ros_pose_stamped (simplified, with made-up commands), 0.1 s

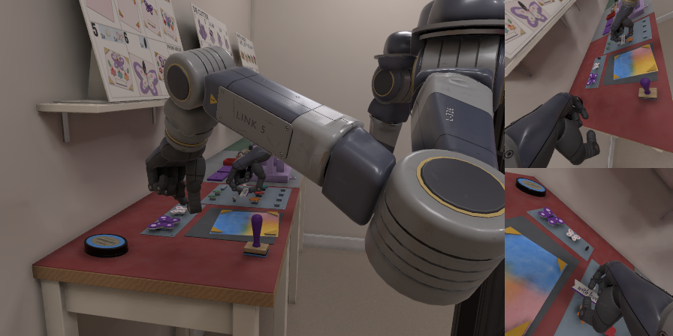R 462 -196 854, 1 0 -100, 100 6 1, 7, tips 18 31 107, 18 61 108, 7 45 63, -10 42 56, -22 41 51. L 467 234 949, 0 0 -100, -65 76 0, 12, tips 18 -28 107, 17 -67 108, 6 -43 74, -10 -40 66, -22 -39 59. Base. Camera 255 761 1144, 19 -96 -22, -98 -20 1
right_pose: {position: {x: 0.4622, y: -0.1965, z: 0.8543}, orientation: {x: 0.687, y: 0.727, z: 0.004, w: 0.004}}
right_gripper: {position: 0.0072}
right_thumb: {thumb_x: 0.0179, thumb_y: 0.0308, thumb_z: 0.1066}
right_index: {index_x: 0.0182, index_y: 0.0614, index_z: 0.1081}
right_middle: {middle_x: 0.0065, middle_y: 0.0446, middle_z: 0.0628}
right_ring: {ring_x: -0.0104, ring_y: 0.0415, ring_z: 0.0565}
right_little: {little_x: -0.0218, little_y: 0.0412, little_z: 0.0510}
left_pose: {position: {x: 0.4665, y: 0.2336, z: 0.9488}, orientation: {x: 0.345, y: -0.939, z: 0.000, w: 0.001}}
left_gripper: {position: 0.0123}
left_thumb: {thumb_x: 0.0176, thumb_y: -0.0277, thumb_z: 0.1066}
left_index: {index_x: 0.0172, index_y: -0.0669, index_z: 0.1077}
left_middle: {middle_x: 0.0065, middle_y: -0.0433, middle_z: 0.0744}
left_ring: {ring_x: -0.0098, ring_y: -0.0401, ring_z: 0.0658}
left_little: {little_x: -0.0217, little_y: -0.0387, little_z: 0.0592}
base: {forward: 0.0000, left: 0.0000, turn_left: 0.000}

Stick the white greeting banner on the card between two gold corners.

right_pose: {position: {x: 0.4282, y: -0.1467, z: 0.8529}, orientation: {x: 0.680, y: 0.733, z: -0.001, w: 0.002}}
right_gripper: {position: 0.0000}
right_thumb: {thumb_x: 0.0181, thumb_y: 0.0334, thumb_z: 0.1050}
right_index: {index_x: 0.0190, index_y: 0.0562, index_z: 0.1057}
right_middle: {middle_x: 0.0065, middle_y: 0.0446, middle_z: 0.0627}
right_ring: {ring_x: -0.0103, ring_y: 0.0435, ring_z: 0.0556}
right_little: {little_x: -0.0217, little_y: 0.0422, little_z: 0.0511}
left_pose: {position: {x: 0.4667, y: 0.2337, z: 0.9484}, orientation: {x: 0.345, y: -0.938, z: 0.000, w: 0.002}}
left_gripper: {position: 0.0124}
left_thumb: {thumb_x: 0.0176, thumb_y: -0.0278, thumb_z: 0.1065}
left_index: {index_x: 0.0171, index_y: -0.0669, index_z: 0.1076}
left_middle: {middle_x: 0.0065, middle_y: -0.0433, middle_z: 0.0745}
left_ring: {ring_x: -0.0099, ring_y: -0.0401, ring_z: 0.0657}
left_little: {little_x: -0.0215, little_y: -0.0386, little_z: 0.0592}
base: {forward: 0.0001, left: 0.0000, turn_left: 0.000}
